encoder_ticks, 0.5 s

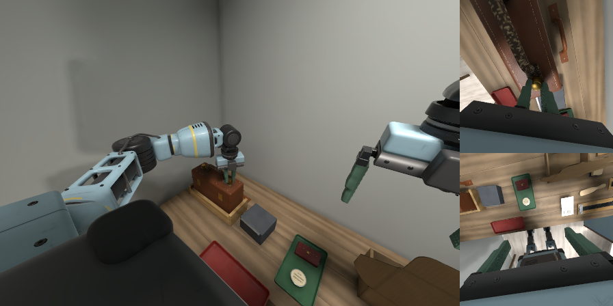R joints 126 20 -81 98 -63 103 -96, 360 -44 469, 0 0 -100, 0 -100 0, 110. L joints 91 55 -83 85 86 -90 83, 505 381 211, 0 -1 -100, 81 -59 0, 19. Torso joints 508. Base. Camera 95 56 657, 67 53 -51, 62 -78 0
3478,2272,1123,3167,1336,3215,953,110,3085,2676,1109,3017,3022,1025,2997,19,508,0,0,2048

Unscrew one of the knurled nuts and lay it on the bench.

3478,2271,1123,3166,1336,3215,952,110,3068,2675,1132,3016,3007,1019,3733,0,508,0,0,2048
